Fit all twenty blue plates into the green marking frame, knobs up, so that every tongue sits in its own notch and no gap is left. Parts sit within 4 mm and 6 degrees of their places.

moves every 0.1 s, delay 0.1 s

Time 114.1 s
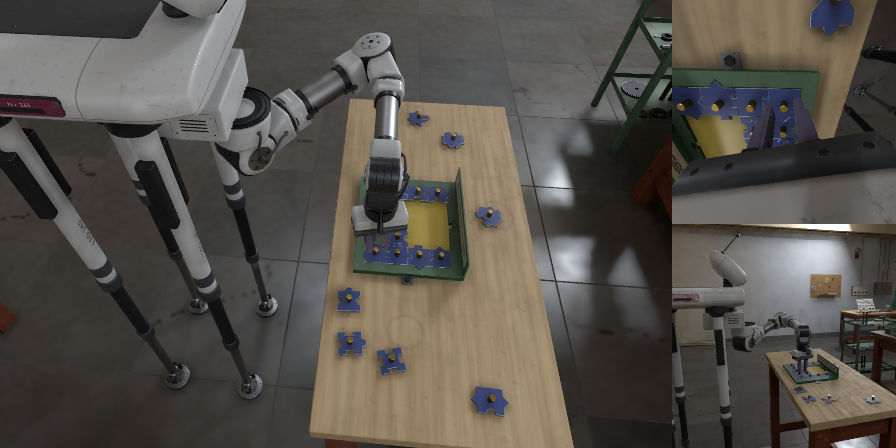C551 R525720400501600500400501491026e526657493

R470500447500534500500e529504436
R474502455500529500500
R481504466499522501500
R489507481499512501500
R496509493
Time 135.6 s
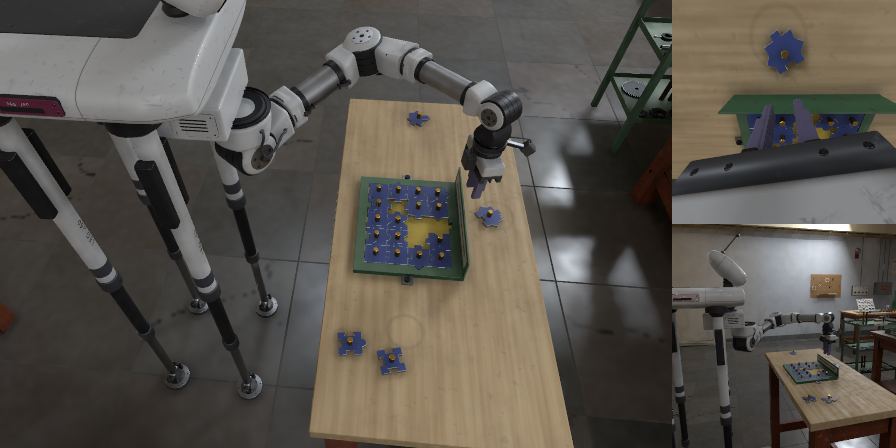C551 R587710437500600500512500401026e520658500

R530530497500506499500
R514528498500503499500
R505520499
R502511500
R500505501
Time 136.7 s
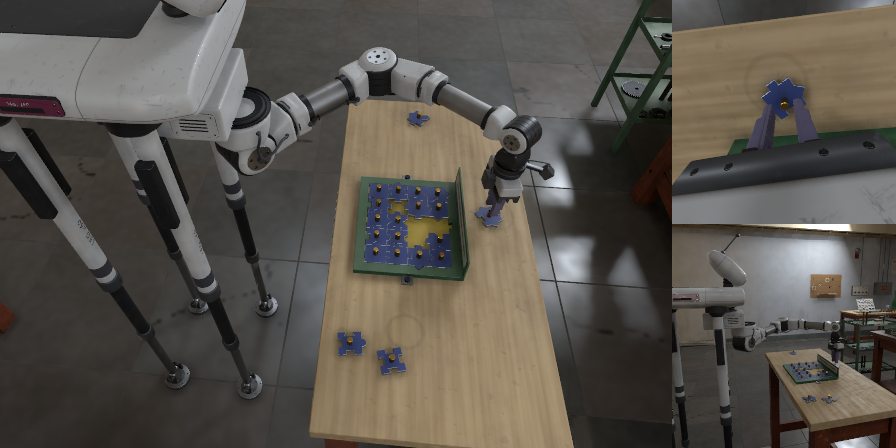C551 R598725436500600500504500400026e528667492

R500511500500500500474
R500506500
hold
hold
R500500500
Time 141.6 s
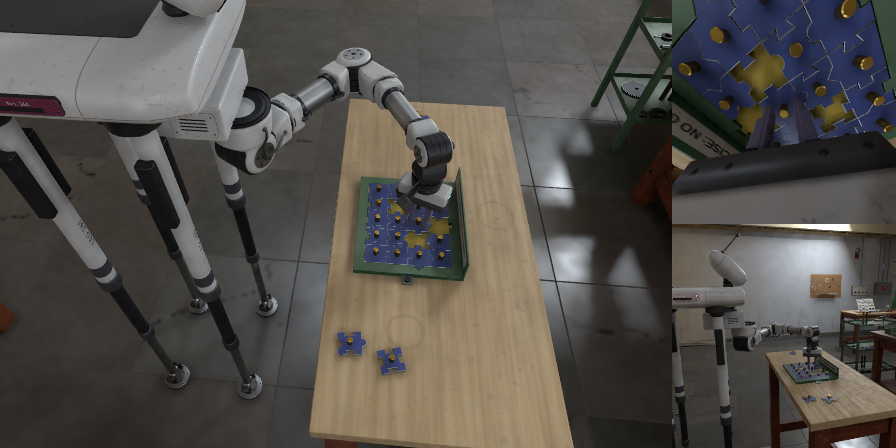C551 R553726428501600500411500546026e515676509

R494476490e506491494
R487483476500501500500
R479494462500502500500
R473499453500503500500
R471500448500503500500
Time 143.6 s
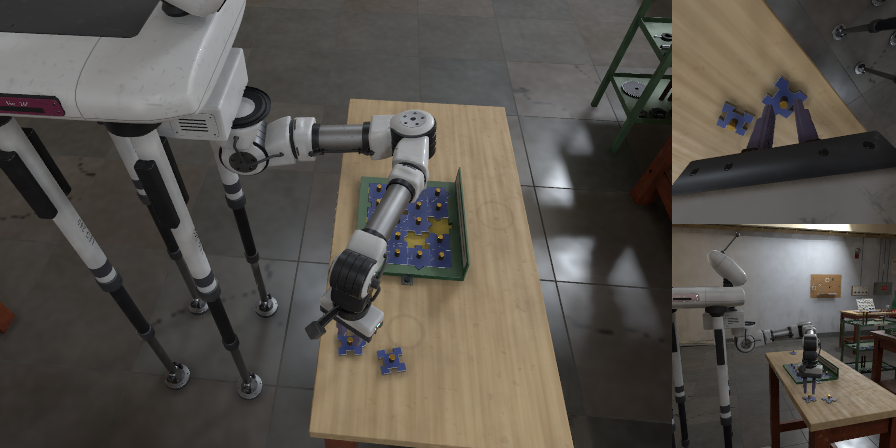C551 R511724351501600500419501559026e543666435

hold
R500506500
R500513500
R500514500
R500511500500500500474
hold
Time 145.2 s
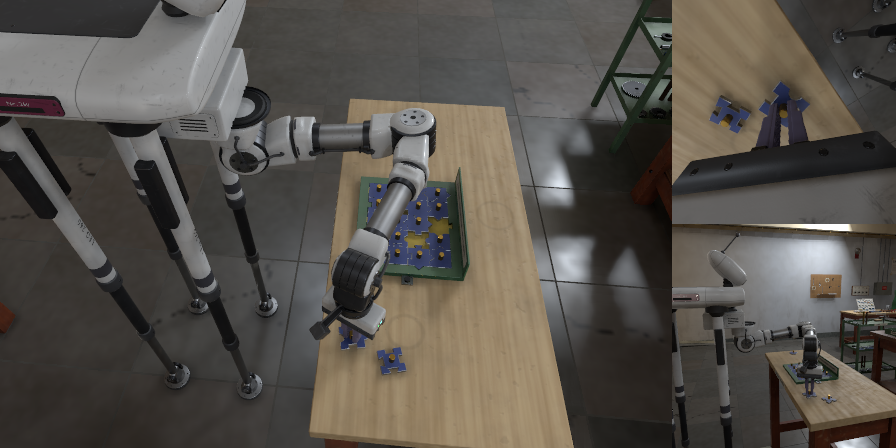C551 R513723353501600500413501549011e543665438

R519484531500459500500
R521494532500457500500e495493539
R521498532500457500500
R521500532501457500500
R521499532501456500500
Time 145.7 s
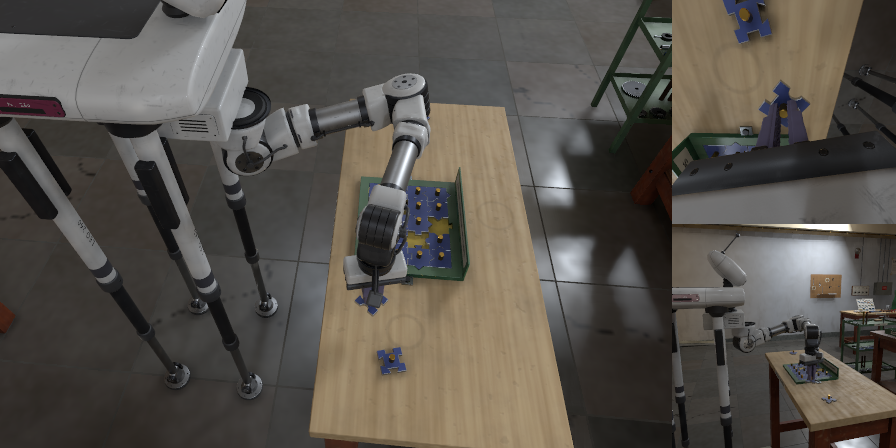C551 R523715369501600499403501476011e540659458

R521500533500456500500
R521500533500457500500
R521500532500457500500e486494533
R521499532500457500500e484493531
R521499532500457500500e483493529
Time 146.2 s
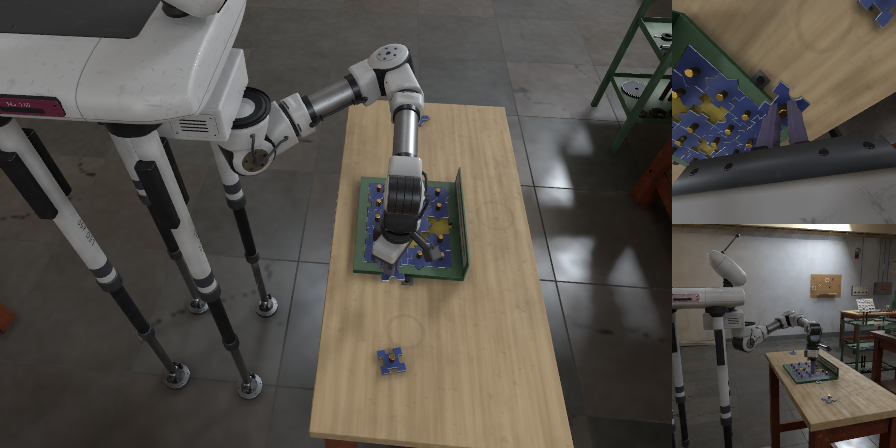C551 R534715387501600500452500412011e533654477

R521499532501457500500
R521500532501457500500
R521500532500457500500
R521502532500457500500
R519506530500460500500
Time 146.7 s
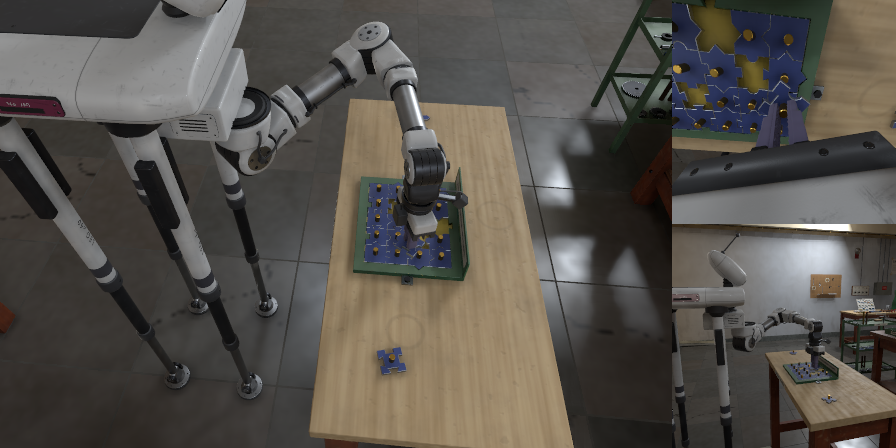C551 R546715405500600500531500405011e523650492

R514514522500470499500
R509521514501481499500e498508507
R505519506501491500500e502510504
R502513502500497500500e502506501
hold
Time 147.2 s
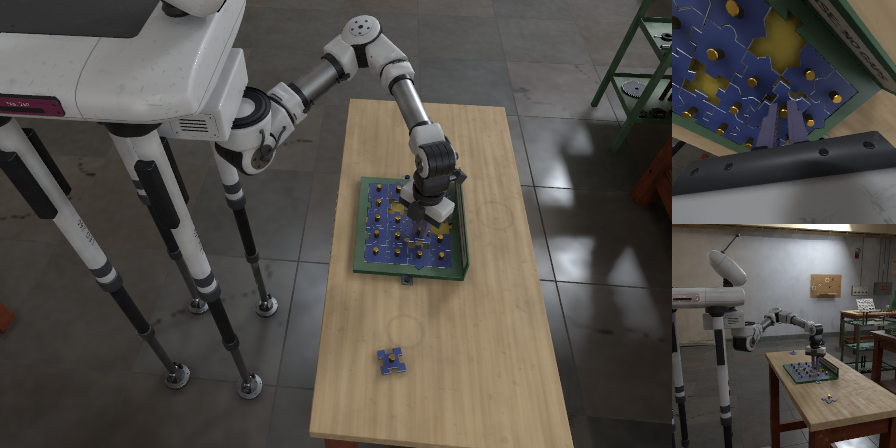C551 R552723416501600501572500431011e519651498

hold
hold
R500502500
R500504500
R500505500
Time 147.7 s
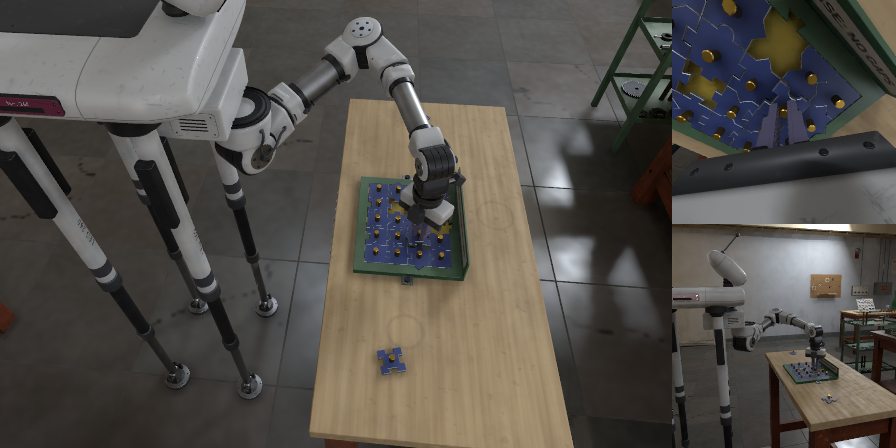C551 R553725416501600500573500431011e519651498

R500505500
R499506500
R499508500
R500505500
hold
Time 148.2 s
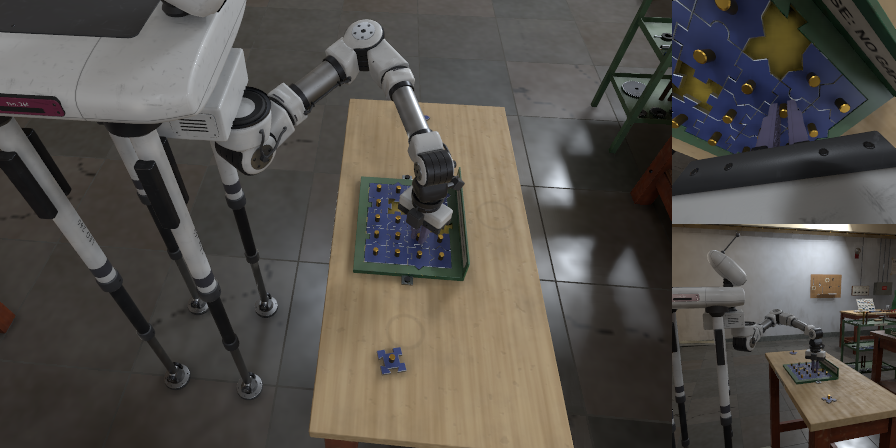C551 R552728416501600500573500431011e520653498

hold
R500501500500500500515
hold
hold
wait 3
R500496500
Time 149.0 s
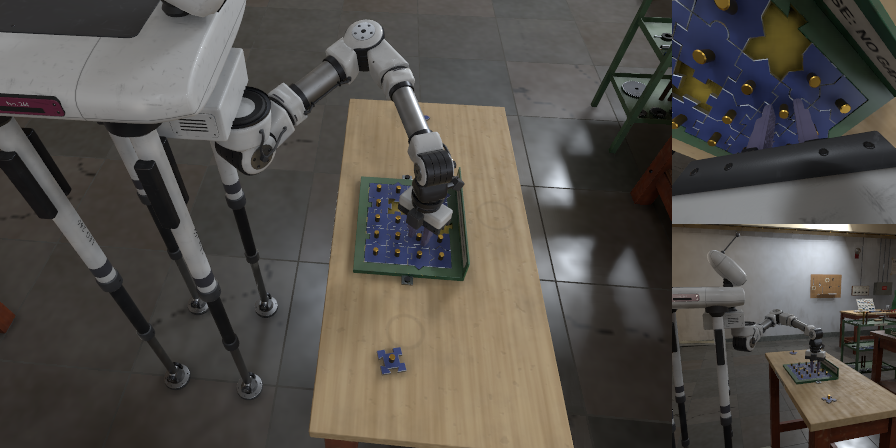C551 R552728416501600500573500431026e520653498

R500490500
R500482497
R498476493500501500500
R494479481500503500500
R489490463500504500500e520504475
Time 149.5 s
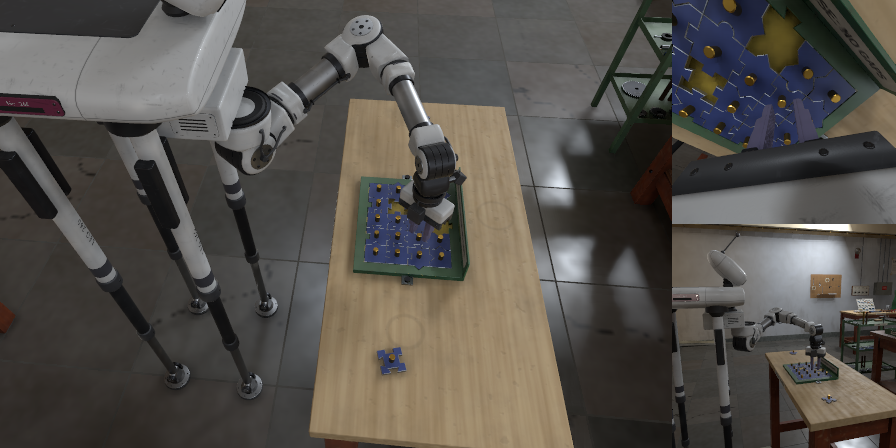C551 R552721414501600500572500431026e519649497

R486498450500506501500e531517464
R484500443500507501500e531511455
R483500440500507500500e527501448
R482500440500507499500e523500444
R483500440500507500500
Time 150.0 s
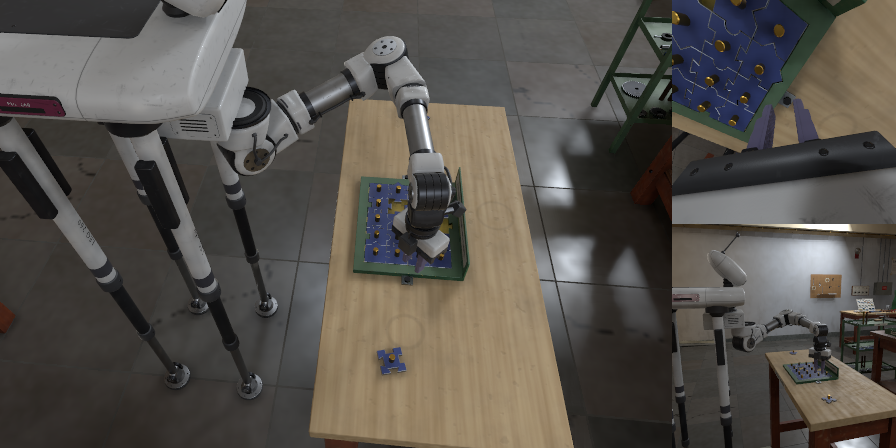C551 R545718388500600501564500423026e533652476

R483500440499507500500
R482500440499507500500
R482500440499507500500
R485503447500506500500
R488509458500505499500
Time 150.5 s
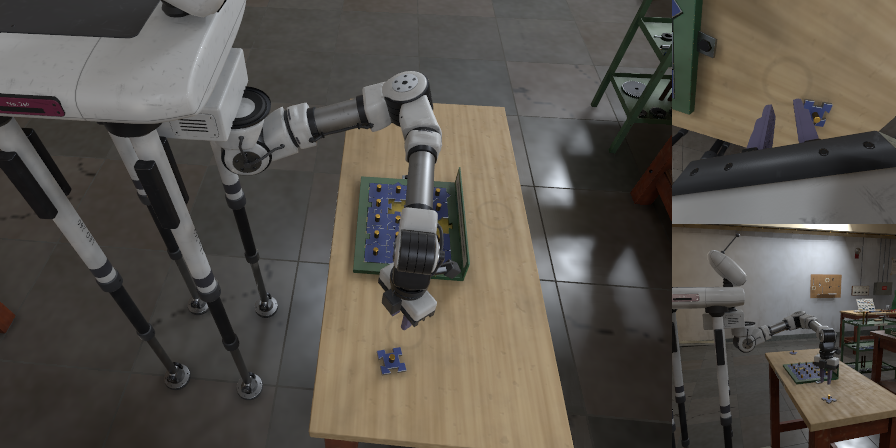C551 R535718355500600500553500415026e540653444

R492512473499503499500
R497512488
R500508497
hold
R500501500
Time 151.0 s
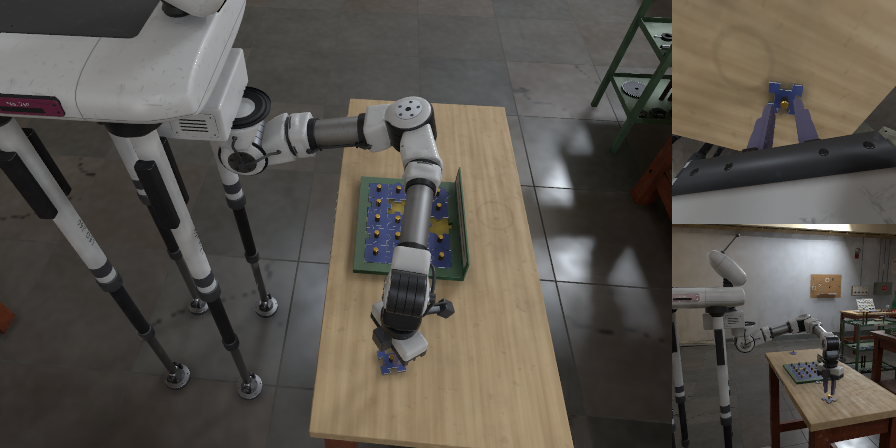C551 R532723342501600500549500413026e540656431

hold
hold
R500506500
R500512500
R500514500
R500511500500500500474
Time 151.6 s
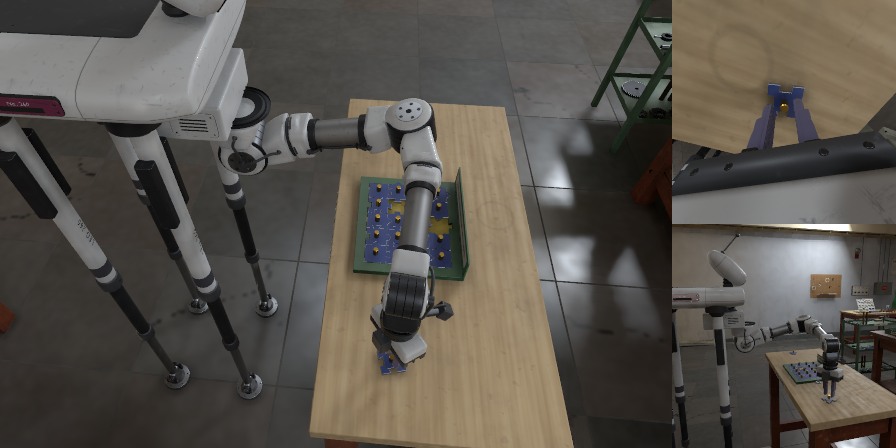C551 R532726342501600500549500413026e541657430

R500506500
R500502500
hold
hold
hold
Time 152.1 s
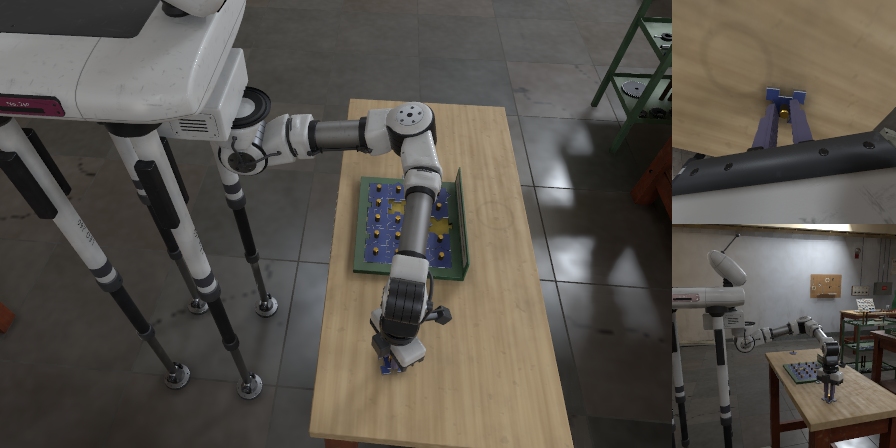C551 R532729342501600500549499413012e541658430

R500499500
R500493501500501500500
R501485504500502500500
R502474515500508500500
R503467529500515501500
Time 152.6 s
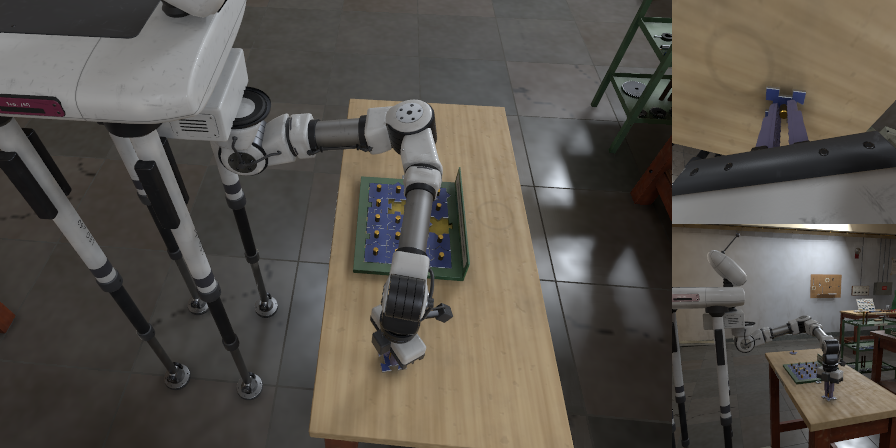C551 R532726342501600500548500412011e541657431

R505472545500523501500e500494546
R507484556500530500500
R507494561500532500500
R507498563501533500500
R507500563501533500500
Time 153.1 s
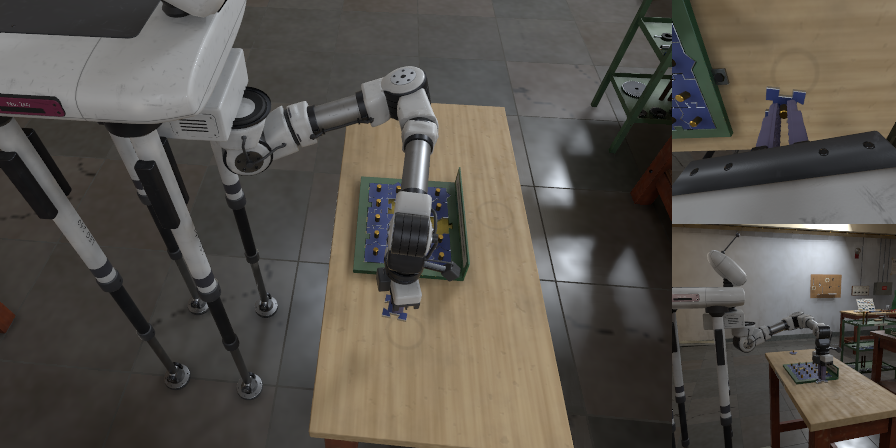C551 R535715367501600499505499400011e539654457

R507501563501533501500
R507500563501533501500
R507500563500533500500e472519558
R507500563500533500500
R507500563501533500500
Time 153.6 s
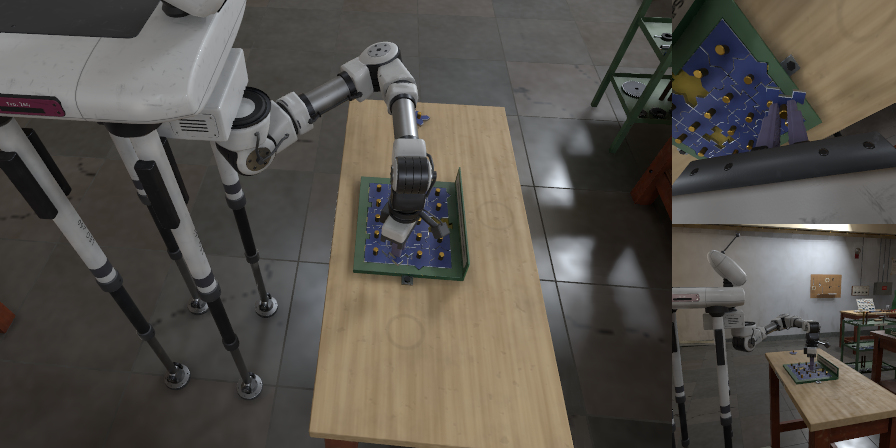C551 R538715401501600500446500416011e528661491

R507500563501533500500
R507501561501533500500
R506503555500529500500e457509535
R505507545500523501500e462500527
R503515528501515500500e477502515
